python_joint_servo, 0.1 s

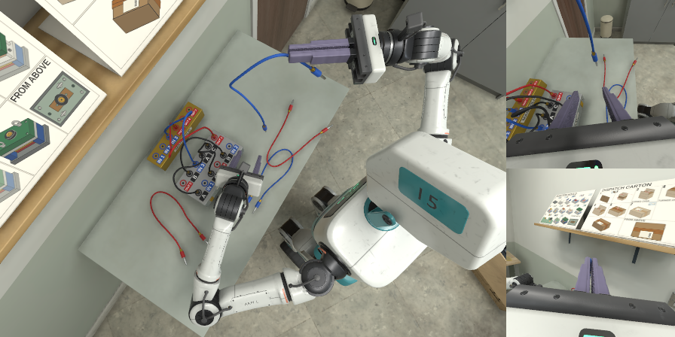R joints 116 41 -56 104 -95 49 33, 461 -8 605, 61 79 0, 79 -61 0, 4. L joints 79 65 -52 125 -80 71 4, 442 140 225, 39 -59 -71, -83 -55 0, 56. Torso joints 324. Base. Camera 255 284 1085, 17 -15 -97, -66 -75 0
right.servo_j([2.017, 0.717, -0.978, 1.819, -1.651, 0.860, 0.576])
right.gripper.move(0.004)
left.servo_j([1.382, 1.139, -0.900, 2.176, -1.400, 1.242, 0.073])
left.gripper.move(0.056)
torso.move(0.324)
base.move(0.000, 0.000, 0.000)

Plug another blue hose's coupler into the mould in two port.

right.servo_j([2.016, 0.717, -0.977, 1.819, -1.652, 0.859, 0.576])
right.gripper.move(0.000)
